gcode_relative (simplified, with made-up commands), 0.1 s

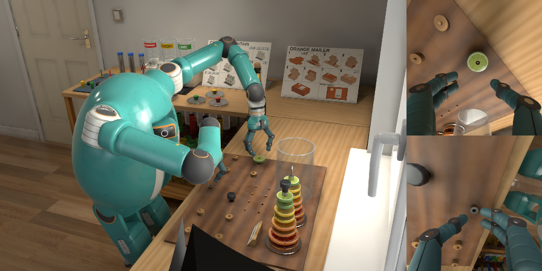R 265 60 58, -9 15 -98, -97 -24 6, 22, tips 0 -20 145, 12 19 146, -12 19 146. L 402 279 85, 11 -13 -99, 73 68 -1, 58, tips 0 38 146, 12 -37 147, -12 -37 147. Base. Camera 743 -1146 880, -34 83 -44, 93 35 -6

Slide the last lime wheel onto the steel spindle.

T1 G91 G1 X0.0 Y0.0 Z0.0 A0.0 B0.0 C0.0 S21.7
T2 G91 G1 X-2.4 Y5.2 Z-4.9 A0.0 B0.0 C0.0 S58.1
